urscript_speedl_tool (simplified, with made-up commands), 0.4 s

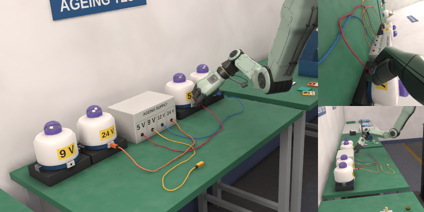R 136 582 1619, -41 78 47, -76 -1 -65, 0, tips 20 43 148, 22 70 150, 9 54 78, -13 51 70. Base. Camera 1446, -3 34 94, 100 8 0

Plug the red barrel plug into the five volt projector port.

speedl(in_tool([-0.005, 0.001, 0.003, 0.00, 0.00, 0.00]), a=5)
rq_move(255)
set_thumb([-0.001, 0.010, -0.003])
set_index([0.001, -0.011, -0.005])
set_middle([0.000, 0.000, -0.003])
set_ring([0.000, 0.001, -0.004])
set_base([0.000, 0.000, 0.000])
